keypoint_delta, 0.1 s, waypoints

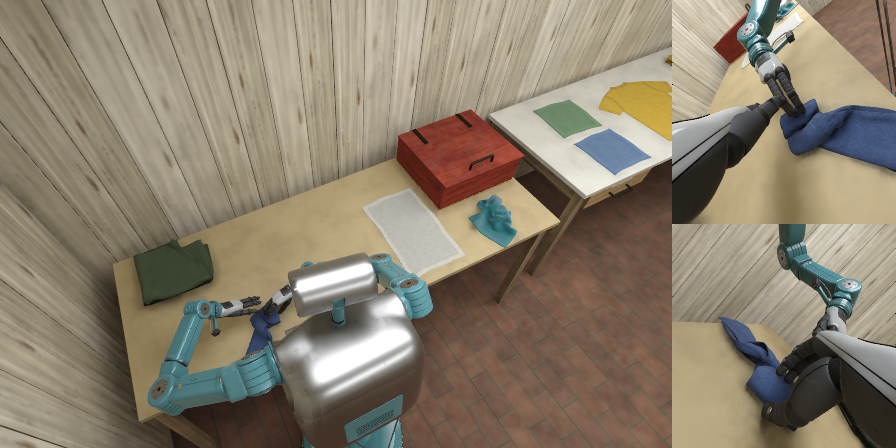R -297 1470 719, -42 86 -28, -72 -50 -48, 39, tips 14 19 125, 21 73 126, 4 73 125. L -422 1430 673, 2 100 -7, -69 -3 -72, 30, tips 56 -104 74, 27 -144 96, 4 -154 102. Base. Camera 2299, -3 78 62, 100 4 0

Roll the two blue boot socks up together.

R487498492527509520515519511t498499500i500500500m500501500 L499500499505502506499500499t499500500i500500500m500501501 B500500500
